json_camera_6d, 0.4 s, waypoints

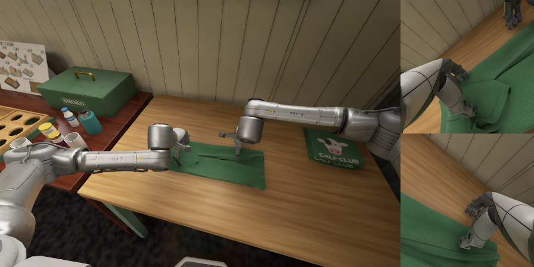R 169 57 744, 0 70 72, 24 -70 67, 67, tips 12 9 134, 25 92 135, 7 93 135, -12 93 131. L -80 71 727, 1 67 74, -25 72 -65, 75, tips 11 -6 133, 25 -98 135, 6 -97 135, -11 -95 132. Base. Head 7 46. Camera 592, 0 -69 -72
{"right": {"position": [0.169, 0.057, 0.744], "rotation": [-0.970, -0.174, 0.172, 0.245, -0.696, 0.675], "gripper": 0.067, "thumb": [0.012, 0.009, 0.134], "index": [0.025, 0.092, 0.135], "middle": [0.007, 0.093, 0.135], "ring": [-0.012, 0.093, 0.131]}, "left": {"position": [-0.080, 0.071, 0.727], "rotation": [0.969, 0.178, -0.169, -0.246, 0.720, -0.649], "gripper": 0.075, "thumb": [0.011, -0.006, 0.133], "index": [0.025, -0.098, 0.135], "middle": [0.006, -0.097, 0.135], "ring": [-0.011, -0.095, 0.132]}, "base": [0.000, 0.000, 0.000], "head": [0.120, 0.799]}

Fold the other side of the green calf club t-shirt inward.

{"right": {"position": [0.169, 0.055, 0.746], "rotation": [-0.970, -0.174, 0.172, 0.245, -0.701, 0.670], "gripper": 0.068, "thumb": [0.012, 0.011, 0.134], "index": [0.025, 0.094, 0.135], "middle": [0.007, 0.093, 0.135], "ring": [-0.012, 0.093, 0.131]}, "left": {"position": [-0.080, 0.071, 0.727], "rotation": [0.969, 0.179, -0.169, -0.246, 0.722, -0.647], "gripper": 0.094, "thumb": [0.010, 0.005, 0.133], "index": [0.025, -0.104, 0.135], "middle": [0.006, -0.105, 0.136], "ring": [-0.011, -0.100, 0.132]}, "base": [0.000, 0.000, -0.001], "head": [0.119, 0.799]}
